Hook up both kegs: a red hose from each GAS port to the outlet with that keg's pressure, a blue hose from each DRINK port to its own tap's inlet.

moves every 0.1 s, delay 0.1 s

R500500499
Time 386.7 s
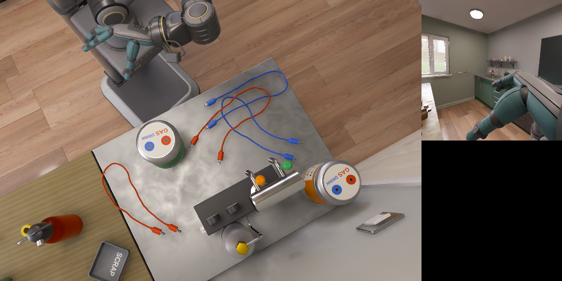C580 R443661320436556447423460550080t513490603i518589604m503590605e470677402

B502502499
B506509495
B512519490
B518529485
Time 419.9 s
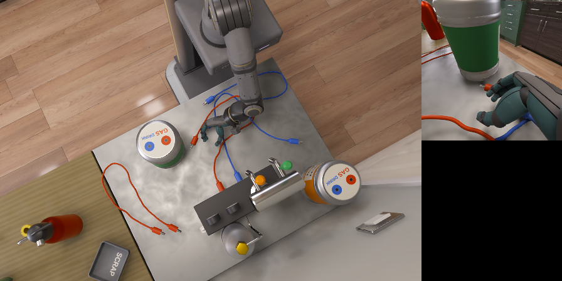C580 R497774296485573433413522544031t513517604i517561605m503561605e509668352

R505493523516520501500
R504493523516519501500
R504492522517519501500
R503493521517518500500
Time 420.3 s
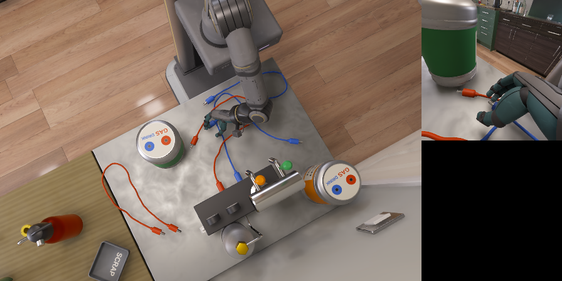C580 R499771306469584455427509567031t513517604i517561605m503561605e509669351

R503496519517518499500
R503500517516516499500
R503510512512512499500
R501518508508508500500
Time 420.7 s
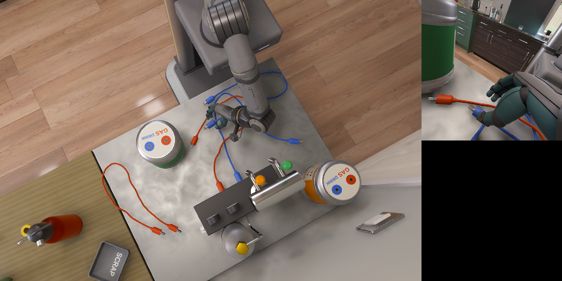C580 R500770313463590478442495581031t513517604i517561605m503561605e508671348

R500517503
R500510501
hold
hold
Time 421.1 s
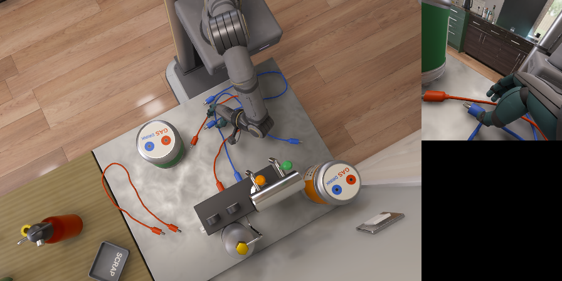C580 R500775315462591485446491584031t513517604i517561605m503561605e508676344

hold
R500506500
R500512500
R500517500
R500518500500500499500t500502500i500497500m500497500
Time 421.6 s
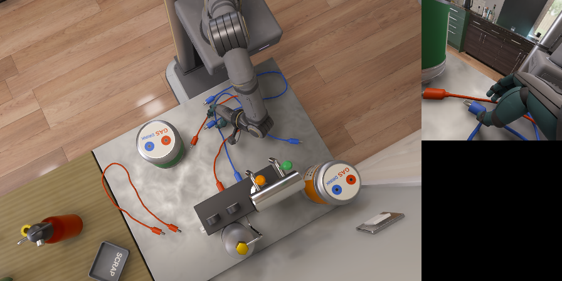C580 R500778315462591485446491584031t513517604i517561605m503561605e508677343

R500516500t500505500i500495500m500495500
R499513500i500495500m500495500
R499508500t500504500i500495500m500495500
R500505500t500504500i500495500m500495500
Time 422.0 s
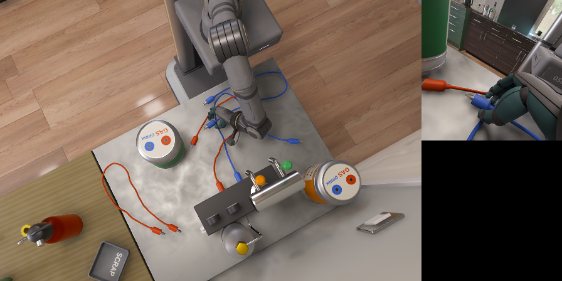C580 R500783315463591485446492584022t513521604i517556605m503556605e508680340

Rt500504500i500494500m500495500
Rt500504500i500494500m500495500
Rt500499500i500499500m500495500
Rm500495500
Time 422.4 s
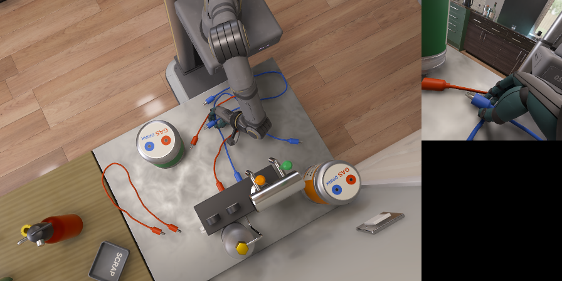C580 R500783315462591485446492584017t513523605i517552606m503552605e509681340

R500502499m500495500
Rm500495500
Rm500495500
Rm500495500
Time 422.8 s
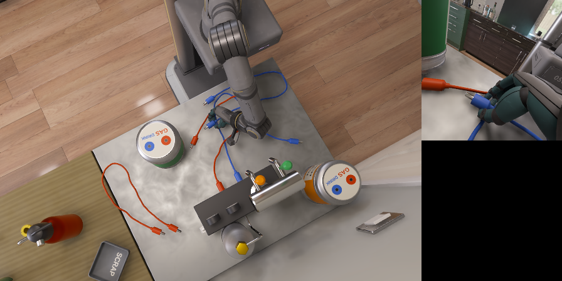C580 R500783315462591485446492584016t513521605i517553606m504548605e509681340

Rt500506499i500495499m500499500
Rt500513497i500491497m500498498
Rt501520494i500487495m500496497
Rt501520494m500495498
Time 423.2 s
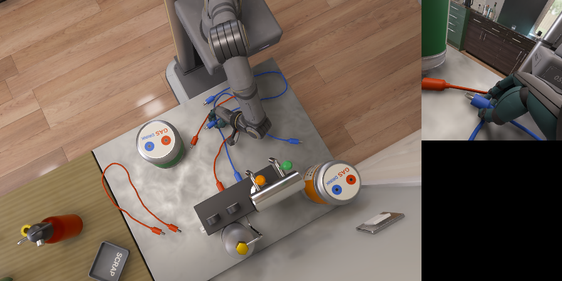C580 R500783315463591485446492584013t513523605i518550605m504547604e509681340

R501494499500499500500
R501481498
R504470495499494500500i498488496m500494498
R508466490498488499500t502514496i498491497m500496498
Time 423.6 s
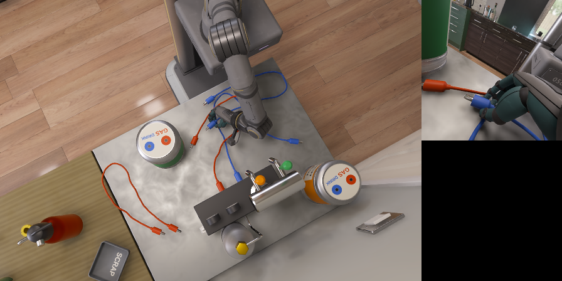C580 R500780315463591484445492583012t511524604i519550605m503547605e509680341

R512470484498481498500
R515477481498477498500
R516484480498476498500
R516488480498475498500
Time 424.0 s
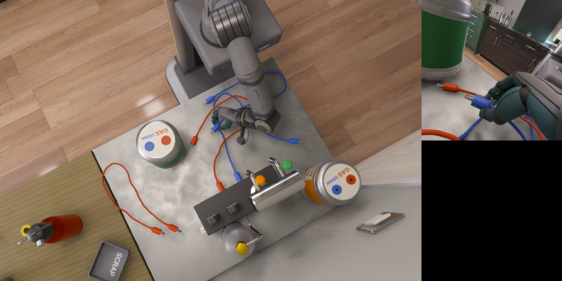C580 R504771309469592475429495570012t511524604i517550605m503547605e510673347

R516491481498475498500
R516492481498475498500
R516493482499476499500
R515493482499476499500
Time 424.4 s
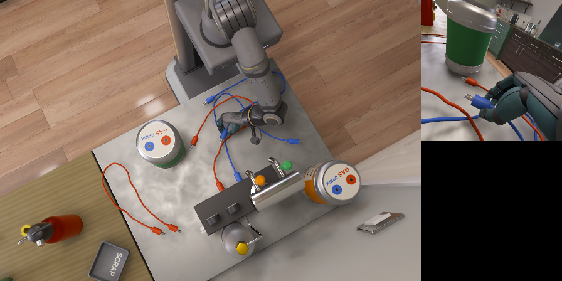C580 R510768303480592465412498547012t511524604i517550605m503547605e511670350

R515494482499475499500
R515494482499475499500
R516495482499475499500
R516495482499475499500
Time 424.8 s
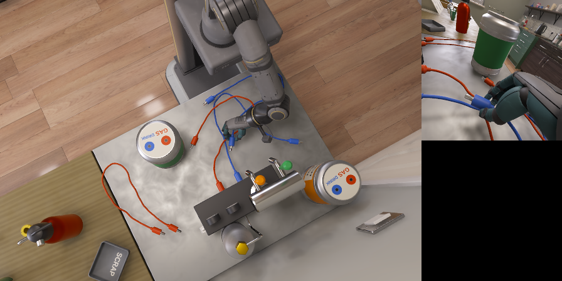C580 R515766296491591460402499520012t512524604i517550605m503547605e512667353

R517496482499475499500
R517496482499475499500
R517497481499476499500
R517498480499476499500
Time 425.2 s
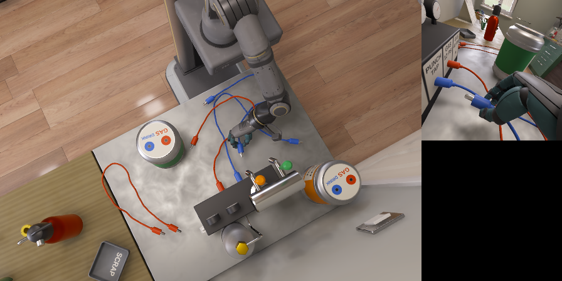C580 R521764290504591459400500491012t512524604i517550605m503547605e512666355

R517501479499476499500
R517504478499476499500
R515512481500479499500
R511520485500485499500t502516495i500489496
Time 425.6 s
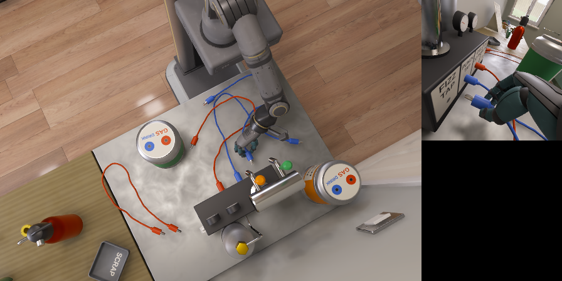C580 R527765284514591460405501467012t512524604i517550605m503547605e511666355

R506522490t502517495i500488496m501495498
R503515495t502515495i500489496
Rt502514496i499491497m500496499
R500501500
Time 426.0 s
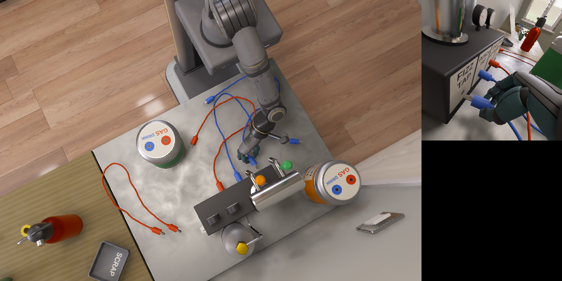C580 R530771280520591463411501455012t512524604i518550605m504547605e512669351

hold
hold
hold
hold
R500499499501504501500
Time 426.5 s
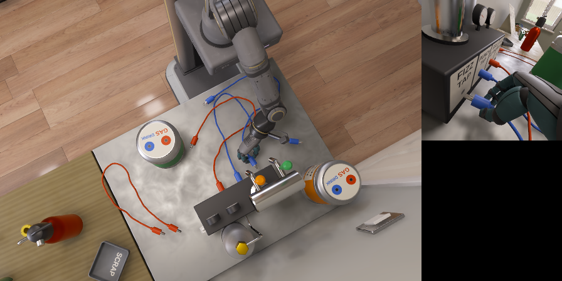C580 R530771280520591463411501455012t512524604i518550606m503547605e512669351

R501498498502508501500
R502498496502508501500
R503499494
R503500494
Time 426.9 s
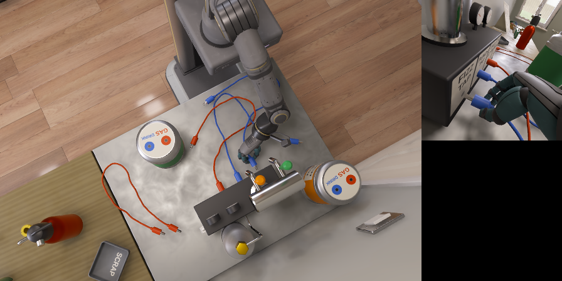C580 R530771280516591463408501462012t512524604i518550606m503547605e512670350

R503500493
R503499493
R503499493
hold
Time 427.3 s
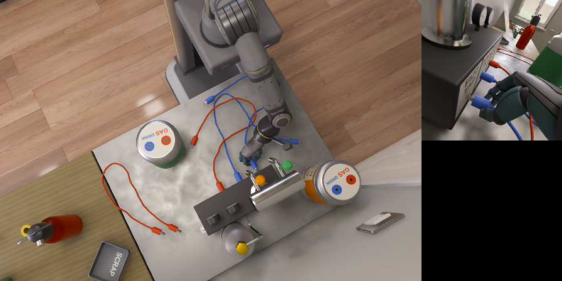C580 R531771278516591463407501463012t511524604i518550606m503547605e513672348

Rt503515495i500489496m501495497
Rt504517495i500488496m501494497
Rt504519494i499487495
hold
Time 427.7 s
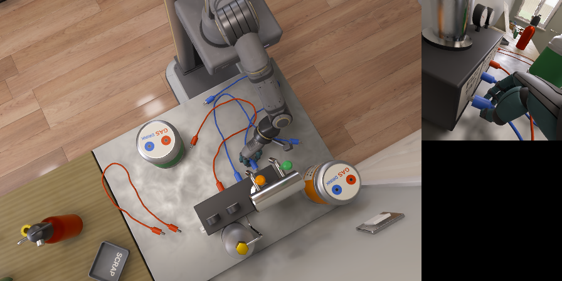C580 R531771277516592463407501463012t511524604i519550606m503547605e513672348

hold
R504500496t506528489i499481492m501490495
R505500494t508538480i499474486m501486492
R506500493t508538479
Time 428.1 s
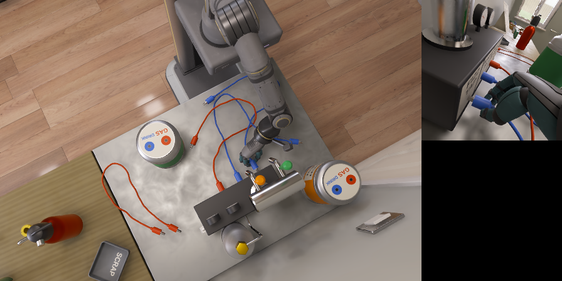C580 R531771277516592463407501463011t510525604i517550605m503547605e513672348

R507501492i499473486
R507500492
R508500491m500485492
R509500490
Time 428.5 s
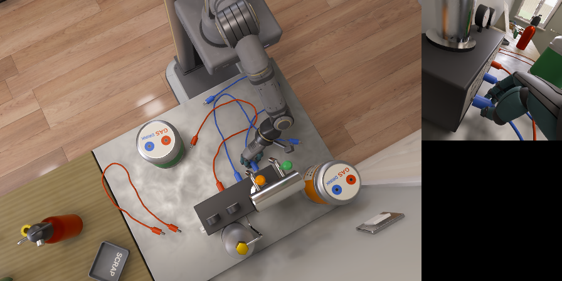C580 R532771276516592463407501463010t510526604i518550606m504547605e513673347

R509500489m500485492
Rt509538479i498471485m502483492
R509500490499499499500
hold
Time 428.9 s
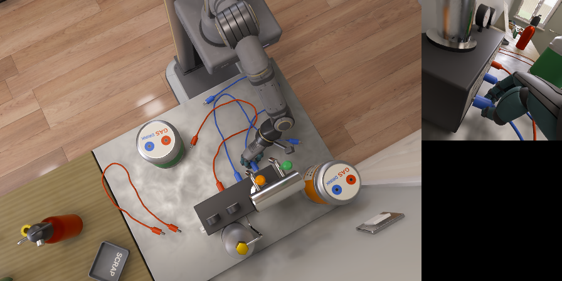C580 R532771276515592464407501464010t509526604i518550606m505549606e514674346

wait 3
R511499490
hold
R512499490
hold
R512500490
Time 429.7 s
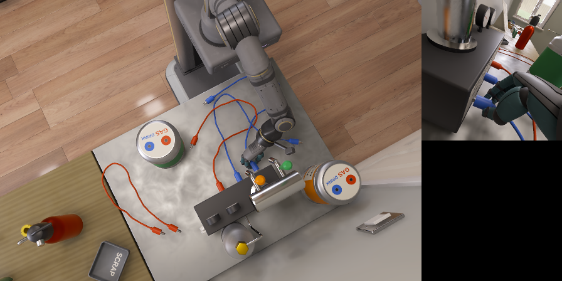C580 R532771275514592464406501465010t508527603i518551606m504549607e514674346

hold
hold
R513500490
hold
R514500490
hold
R514500490
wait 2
R514499490
R515499490
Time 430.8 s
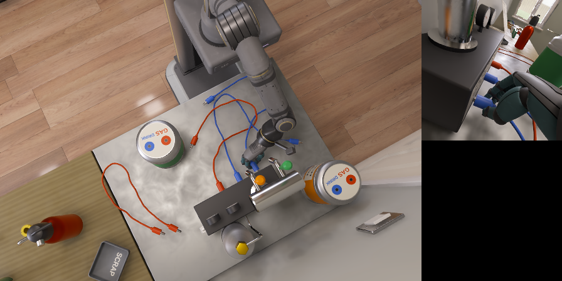C580 R533771275514592464406500465010t508528603i518552606m504549607e514675346

hold
hold
R513500492
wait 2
R508500496t507532484i498473487m501484492e497500500
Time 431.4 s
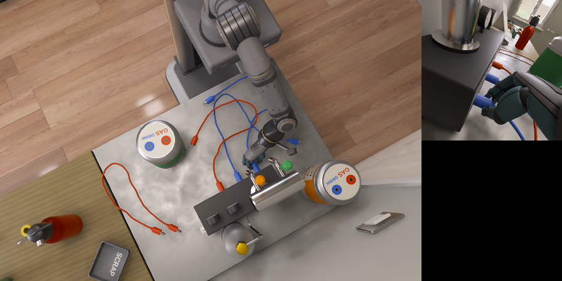C580 R534771275514592463406500465010t510528604i518552606m504549607e515675345

R504500499t506526489i498477490m500486493
R500500502t505522492i499479492m502488495
R498501505t505521492m504489495
R499500503t503516495i496486495m502494497
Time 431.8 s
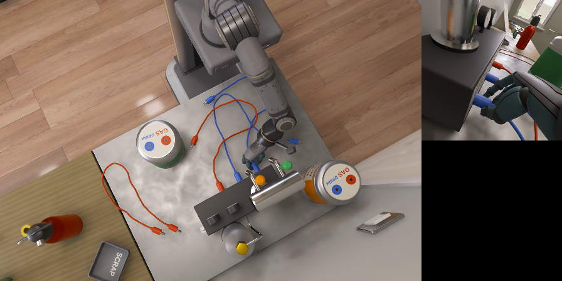C580 R533771275515592463407501464010t512526604i523551606m502547606e513674346

Rt500504499i494497498m500506499
Rt499495500i494508499m500511500
Rt499493500i498508499m500511499
Rt500492500i498507499m501510500
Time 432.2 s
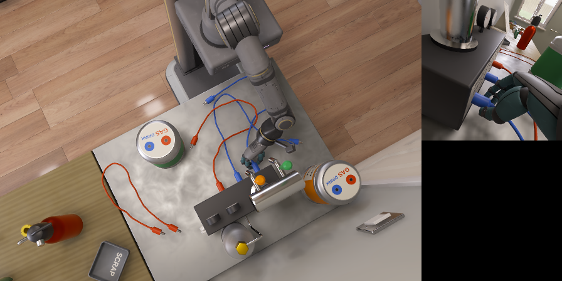C580 R533771276516591463407501463015t513525604i520554606m503551606e513673347

Rt500496500m500505499
R500500499i499501500
hold
Ri500499500
R499493501t500499500i500501500m500501500
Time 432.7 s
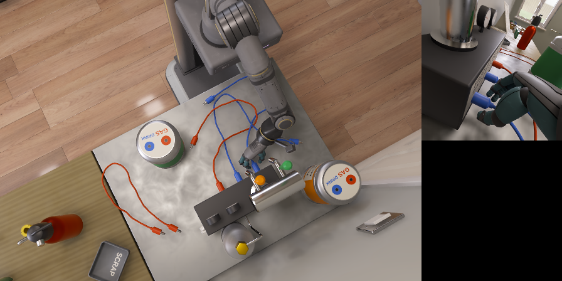C580 R533771276516591463407501463029t513518604i517560605m503560605e513673347

R499480503
R502469509499497501500
R510465517498493503500
R519472523497487506500
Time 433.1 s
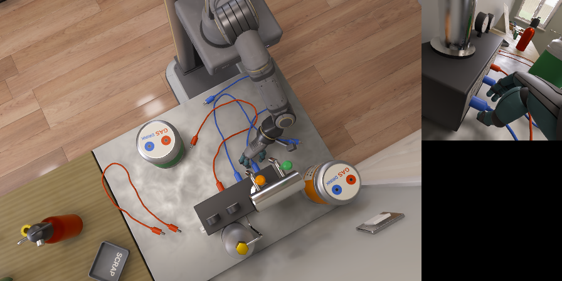C580 R533766277516591463407501462030t513518604i517561605m503561605e512670350

R528484525497482507500
R533497523497479508500
R535505520497478507500
R536509516497477506500
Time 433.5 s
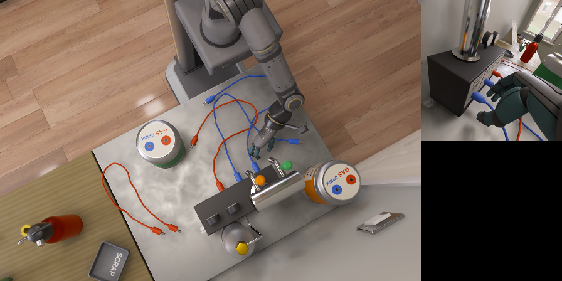C580 R540759284516591462414494449031t513518604i517561605m503561605e514665358

R535510512497476505500
R534511509497476503500
R532511507497476502500
R530511507498476501500
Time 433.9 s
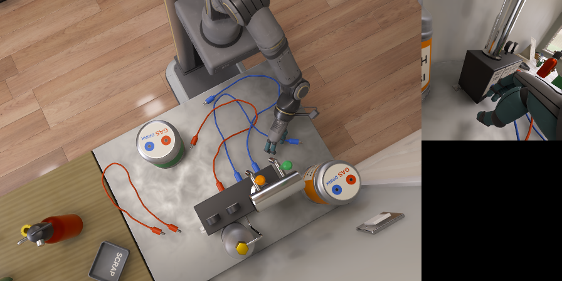C580 R553762289520591464434485427031t513518604i517561605m503561605e518665357

R527509507499476500500
R523508508501476499500
R519508510502476498500e492500497
R515509511504477497500
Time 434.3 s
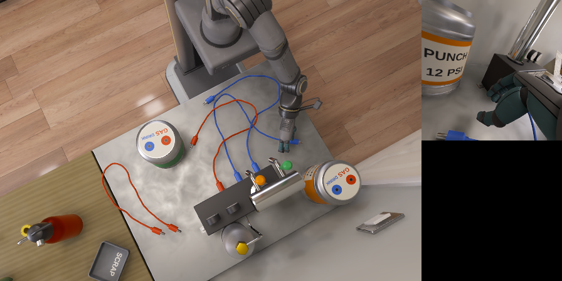C580 R563766292529591469456484412031t513518604i517561605m503561605e519666356

R511510512505478496500
R507515510505482496500
R503523507504487498500
R501523504503493499500
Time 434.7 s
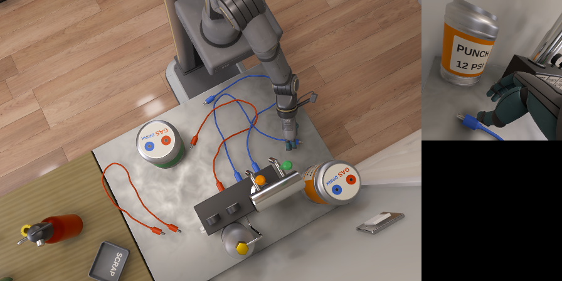C580 R568769296538591482480489403031t513518604i517561605m503561605e515667355

R500516501
hold
hold
hold
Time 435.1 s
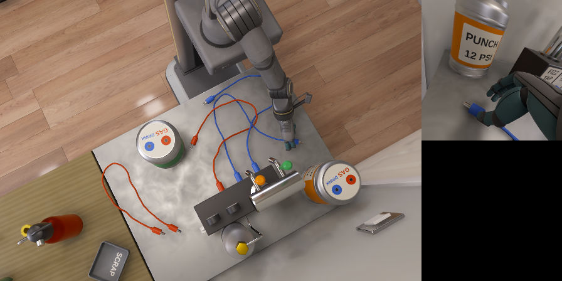C580 R568775297540591487486492401031t513518604i517561605m503561605e514670350

R500506499
R500512499
R500518499
R499518499t500503500i500497500m500498500
